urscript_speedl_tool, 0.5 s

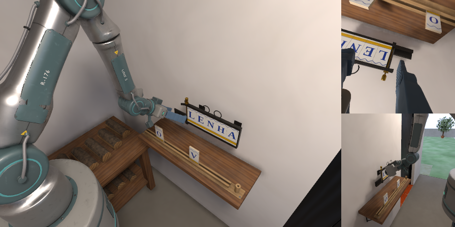R -46 576 713, 51 65 56, -74 0 68, 90. Camera 840, -5 64 77, 100 7 0

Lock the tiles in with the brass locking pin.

halt
